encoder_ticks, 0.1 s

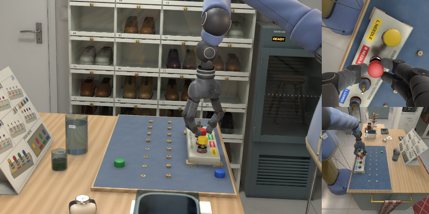R joints 125 31 -118 137 -64 15 166, 520 -111 98, -1 -1 -100, 90 43 -1, 24, tips 0 -26 177, 15 20 178, -15 22 178. Torso joints 637. Camera 563 1376 610, 6 -96 -29, -100 -8 4
3468,2405,706,3603,1324,2214,3937,24,0,-26,177,15,20,178,-15,22,178,637

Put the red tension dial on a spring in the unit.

3467,2406,706,3602,1323,2213,3871,29,0,-28,177,15,23,178,-15,27,178,637
